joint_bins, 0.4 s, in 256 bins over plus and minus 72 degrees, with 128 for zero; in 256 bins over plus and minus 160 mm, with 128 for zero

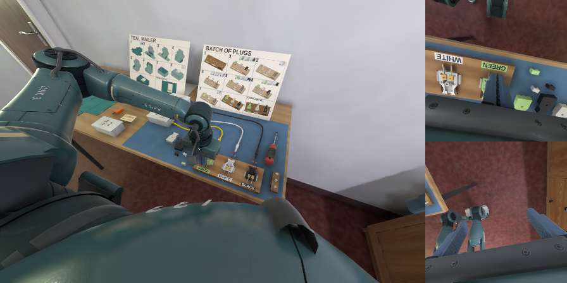R joints -6 111 11 126 110 -82 37, 329 -350 201, 0 0 -100, 0 -100 0, 110. L joints 95 48 -113 125 -98 73 76, 353 175 42, 0 0 -100, 3 100 0, 3. Torso joints 355. Base. Head 23 49. Camera 101 30 481, 61 26 -75, 39 -92 0

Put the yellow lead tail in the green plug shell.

128 128 128 128 128 128 128 255 132 124 127 118 135 127 58 43 129 128 128 128 128 128
